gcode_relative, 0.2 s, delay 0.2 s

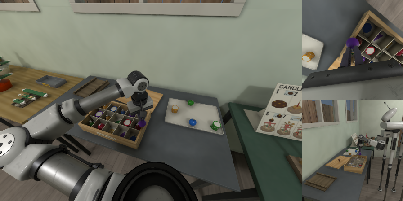R 564 81 147, 0 0 -100, -51 86 1, 11. Base. Camera 252 6 582, 71 5 -70, 8 -100 0

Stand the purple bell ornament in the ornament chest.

G91 G1 X-14.0 Y40.1 Z-3.7 A0.0 B0.0 C0.0 S8.6
